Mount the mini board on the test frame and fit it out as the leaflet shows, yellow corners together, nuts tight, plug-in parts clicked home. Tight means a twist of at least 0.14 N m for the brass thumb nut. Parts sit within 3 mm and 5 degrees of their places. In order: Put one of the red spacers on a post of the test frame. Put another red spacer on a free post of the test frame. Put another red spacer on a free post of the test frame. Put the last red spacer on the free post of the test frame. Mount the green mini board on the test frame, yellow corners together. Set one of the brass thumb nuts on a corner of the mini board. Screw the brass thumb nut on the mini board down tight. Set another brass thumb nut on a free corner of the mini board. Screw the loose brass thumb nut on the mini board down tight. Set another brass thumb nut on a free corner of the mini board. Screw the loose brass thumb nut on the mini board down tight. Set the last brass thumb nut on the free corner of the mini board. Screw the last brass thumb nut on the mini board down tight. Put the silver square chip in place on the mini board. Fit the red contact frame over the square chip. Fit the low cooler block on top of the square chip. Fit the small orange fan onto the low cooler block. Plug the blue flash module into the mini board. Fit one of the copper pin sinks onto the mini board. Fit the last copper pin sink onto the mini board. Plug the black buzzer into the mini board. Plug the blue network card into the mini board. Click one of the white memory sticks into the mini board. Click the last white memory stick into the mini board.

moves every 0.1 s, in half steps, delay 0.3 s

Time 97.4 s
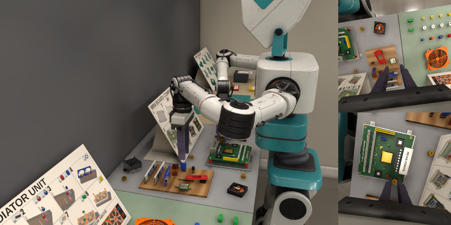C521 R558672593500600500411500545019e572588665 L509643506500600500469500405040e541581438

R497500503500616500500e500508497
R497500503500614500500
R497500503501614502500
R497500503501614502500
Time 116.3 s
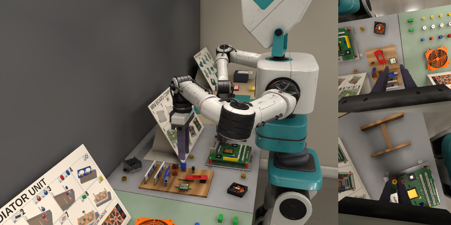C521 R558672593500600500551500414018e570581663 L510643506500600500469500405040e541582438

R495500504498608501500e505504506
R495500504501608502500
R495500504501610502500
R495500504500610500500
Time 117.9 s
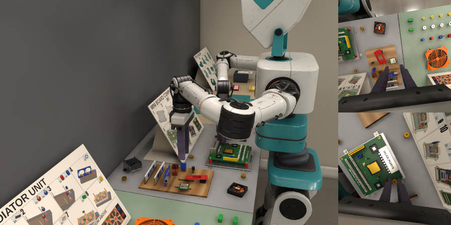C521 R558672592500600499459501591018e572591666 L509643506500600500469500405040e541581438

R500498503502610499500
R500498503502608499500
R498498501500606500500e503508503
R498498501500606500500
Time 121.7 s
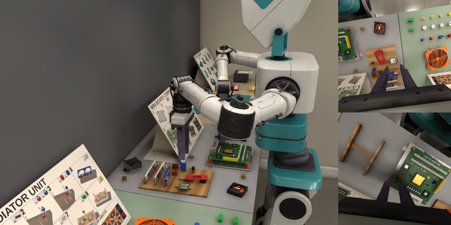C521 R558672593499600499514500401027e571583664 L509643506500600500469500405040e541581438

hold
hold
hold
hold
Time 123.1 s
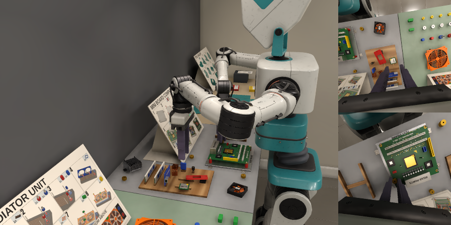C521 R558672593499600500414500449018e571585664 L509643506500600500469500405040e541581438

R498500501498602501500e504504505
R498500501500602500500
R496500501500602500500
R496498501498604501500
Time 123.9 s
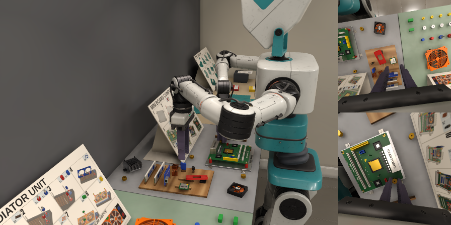C521 R558672593500600500449500586018e572591665 L510643506500600500469500405040e541581438

R495498504500604503500
R495498504500602500500
R495498504500602500500e502508499
R495498504501602502500
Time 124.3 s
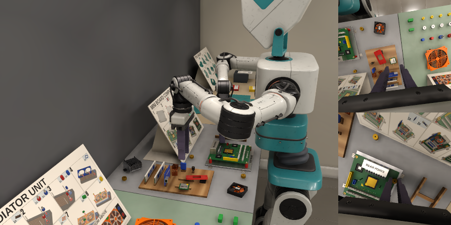C521 R558672592500600500525500597018e572593666 L509643506500600500469500405040e541581438

R495498504501602502500
R497498505501596502510
R497498505501562502500
R497498505501526502500
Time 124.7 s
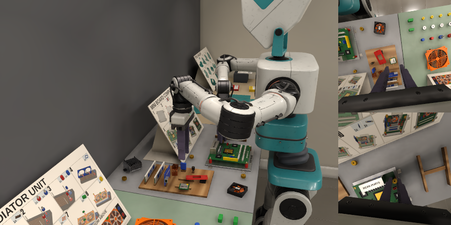C521 R558672592500600499586500552018e573596666 L509643506500600500469500405040e541581438

R500500500500506500500
hold
hold
hold
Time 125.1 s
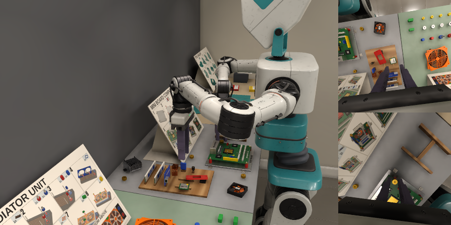C521 R558672593499600500599501515028e574598666 L509643506500600500469500405040e541581439

hold
hold
R500500500500452500500e497484500
R500500500500402500500
R500500500500386500500
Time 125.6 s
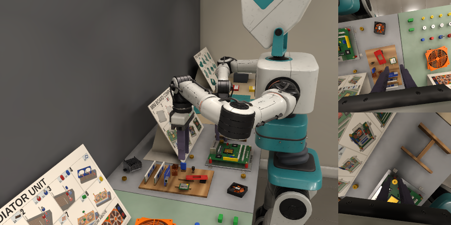C521 R558672593499600500599501516028e573598666 L509643506500600500469500405040e541581438

R500500500500384500500
R500500500501384502500
R500500500501384502500e496478498
R500500500502384499500
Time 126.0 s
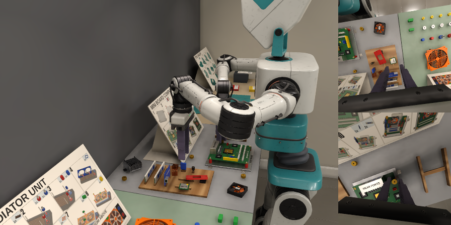C521 R558672593500600499557501582028e573594666 L509643506500600500469500405040e541581438

R500498500502384499500
R500500500500384500500
R500500500500384500500
R500500500500384500500e497486500
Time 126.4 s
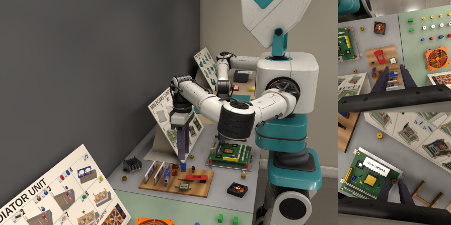C521 R558672593500600500472500596028e572591665 L509643506500600500469500405040e541581438

R500500500500384500500
R500500500500384500500
R500500500500386500500e499484498
R500500500500386500500
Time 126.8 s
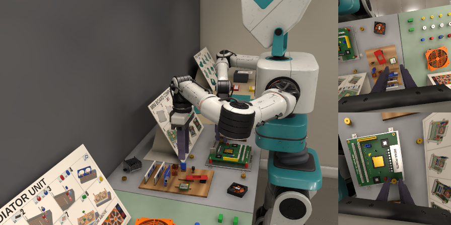C521 R558672593499600500408499539028e571588665 L509643506500600500469500405040e541581438

R500500500500384500500
R500500500500384500500
R500500500503392500487
R500500500503430500500
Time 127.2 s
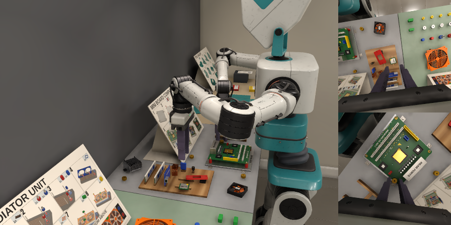C521 R558672593499600500411499454028e571585665 L509643506500600500469500405040e541581438

R500500500500474500500
hold
R501500502500498500500
hold
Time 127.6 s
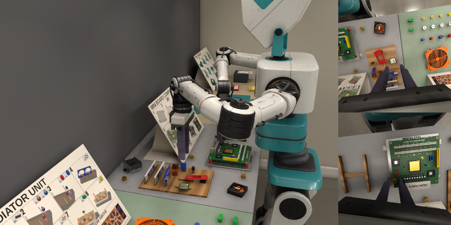C521 R558672593499600500447500415018e571584664 L509643506500600500469500405040e541581438

R501500502500500500496
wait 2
R501500502500546500490e500496500
R501500502500590500500
R500500500499604498500
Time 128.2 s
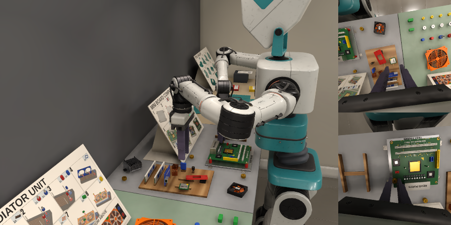C521 R558672593499600500448500415018e571585664 L509643506500600500469500405040e541581438

R500500500499604498500
R500500500500604500500
R499498498500604500500e500506500
R497498500498604501500
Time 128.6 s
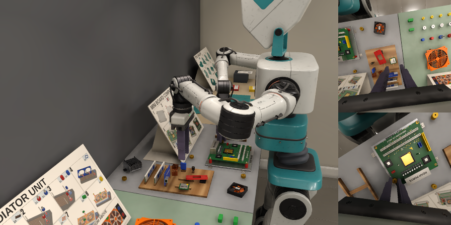C521 R558672593500600500408500462017e571586665 L509643506500600500469500405040e541581438

R497498500498604501500
R497498500498604501500
R497498500498604501500e503504503
R496498501498606501500
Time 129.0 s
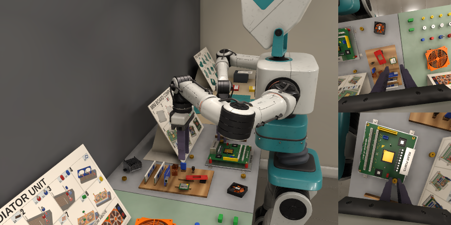C521 R558672593500600500412500548017e572589665 L510643506500600500469500405040e541582438

R496498501500606500500
R496498501500604500500
R494498502501604502500
R494498502501604502500e501508502
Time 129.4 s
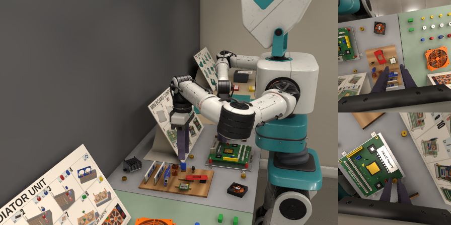C521 R558672593500600500464500593017e572591665 L510643506500600500469500405040e541581438

R494498502501606502500
R495498504501606502500
R494498505501606502500e503506503
R494498505501606502500
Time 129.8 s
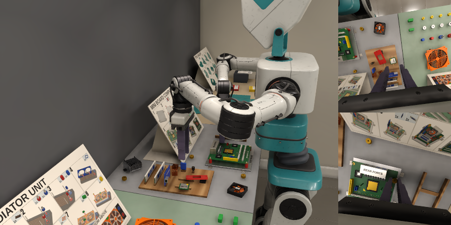C521 R558672592500600500541500591017e572594666 L509643506500600500469500405040e541581438

R497498505501600502510
R500500500500474500500
hold
hold
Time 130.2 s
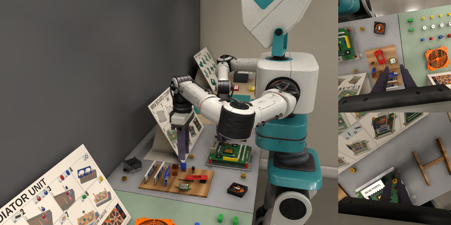C521 R558672592500600499593500536018e573597666 L510643506500600500469500405040e541581438

hold
hold
R500500500500538500473
R500500500500570500500e501504502
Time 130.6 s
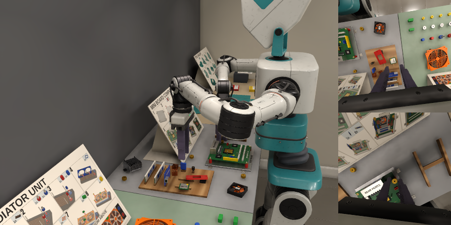C521 R558672592500600499584500554028e573596666 L509643506500600500469500405040e541581438

R500500500500552500500
hold
R500500500
hold
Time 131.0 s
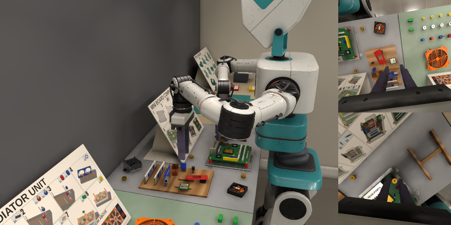C521 R558672592500600499597500525028e573597666 L509643506500600500469500405040e541581438

hold
hold
R501500502500500500510
R501500502500500500507
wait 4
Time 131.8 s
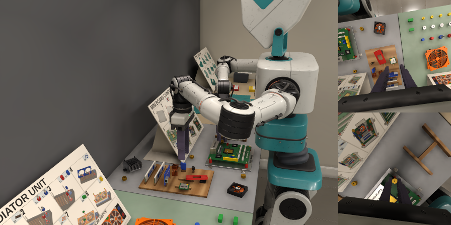C521 R558672592500600499597500522025e573597666 L509643506500600500469500405040e541581438

hold
hold
R499500498500476500500
R499500498500450500500
R500500500500442500500
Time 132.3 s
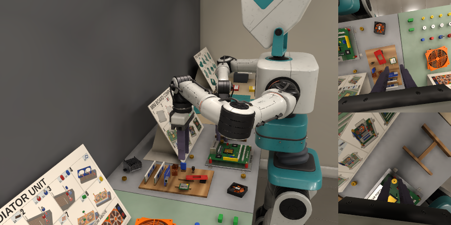C521 R558672592500600499597500522026e573597666 L509643506500600500469500405040e541581438

R500500500500446500474
R500500500500464500500
R500500500500484500500
hold
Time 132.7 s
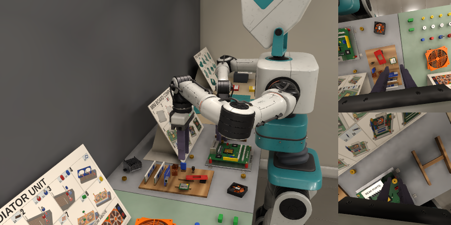C521 R558672592500600499581500558026e573596666 L509643506500600500469500405040e541581438

hold
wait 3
R500500500500514500500
R500500500500528500500
R500500500500534500500e500500500
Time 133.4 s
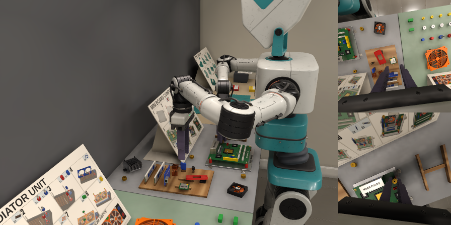C521 R558672592500600500577500564018e573595666 L509643506500600500469500405040e541581438

R500500500500534500500
R500500500500500500500
hold
hold
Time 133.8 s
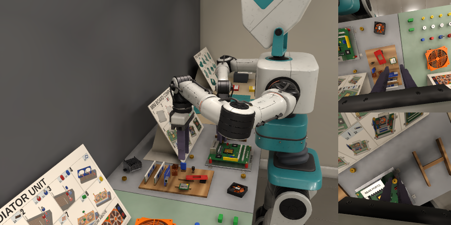C521 R558672592500600500588500548018e573596666 L509643506500600500469500405040e541581438

hold
hold
R500500500500498500510
R500500500500498500509
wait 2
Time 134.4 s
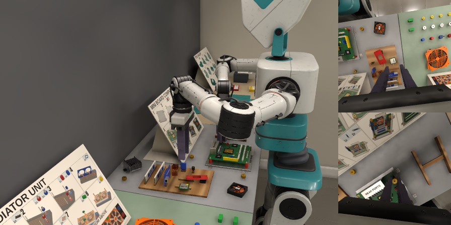C521 R558672592500600500587500550017e573596666 L509643506500600500469500405040e541581438

hold
hold
hold
hold
R500478500 L498478501
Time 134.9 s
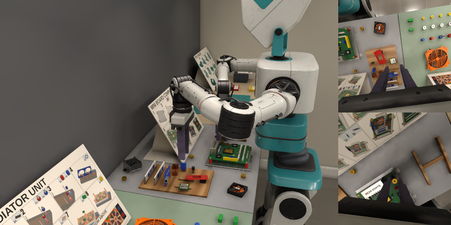C521 R558672592500600500586500550026e573596666 L509643506500600500469500405040e541581438

R500456503 L490462504
R500444521500504500500 L465478514500504500500
R500440543500508500500 L436508527500510500500
R499452569500518500500 L418528534500514500500
R501466587500526500500 L414534535500516500500
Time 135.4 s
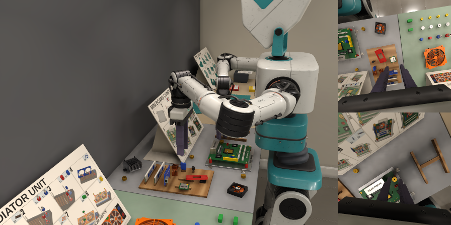C521 R558664594500600500587500549026e574591668 L506638508500600500468500405040e539580441

R502472594502528499500 L413538533498516501500e455500558
R500472595502530499500 L413538533500516503500
R497472595502530499500 L413538533501516502500
R500474595502528499500 L413538533501516502500
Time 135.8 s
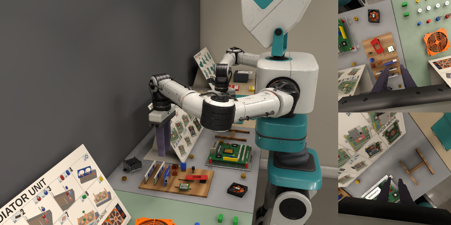C521 R558655612500600500594500534026e591587680 L487645515501600500457500410040e528580453

R500474595500528500500e581490523 L411538535500516503500
R500474595500528500500e575488517 L414538535500514503500
R501476587502526499500 L415538534500514503500
R500478577502524499500 L421538531500514503500
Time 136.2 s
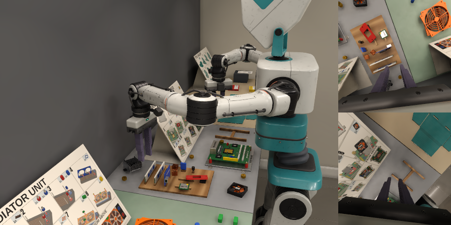C521 R558649633500600499599500512026e610585688 L468653522501600500446501416040e519583468

R498480562503518500500 L437540525500510503500
R499486548503512500500 L456542517
R501492526 L475538508
R501498507 L489530502
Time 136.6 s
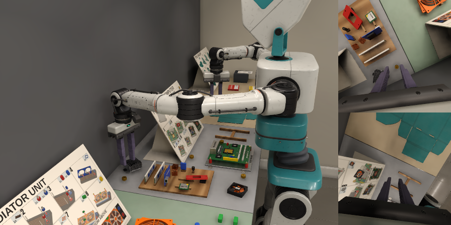C521 R558643651500600500600500493026e621584689 L451663529501600500438501421040e514589488

R500500500500500500500 L497516500
L500504500501502502500
hold
R500500500
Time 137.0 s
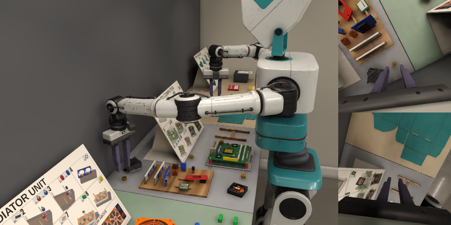C521 R558643653500600500600500492026e623584690 L449668530500600500438500421040e513592493

hold
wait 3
L500512500
L500526500500498500500
L501532502
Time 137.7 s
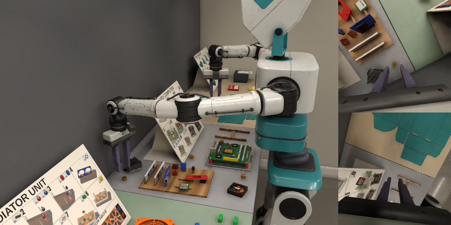C521 R558643653500600500600500491026e623584690 L449668530500600500438500422040e514592493

L501532502
L502532499
L502532499
L499528498e501506507
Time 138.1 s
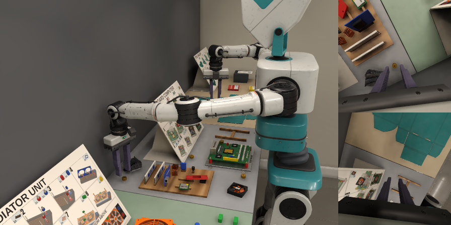C521 R558643653500600500600500491026e623584690 L449674530500600500439500421040e514596494

L500522500
L498510501
L500504500
hold
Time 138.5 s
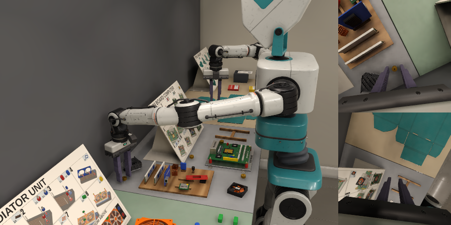C521 R558643653500600500600500491026e623584690 L449680530500600500438500421040e514598495

hold
L502500499500500500460
hold
L500500500
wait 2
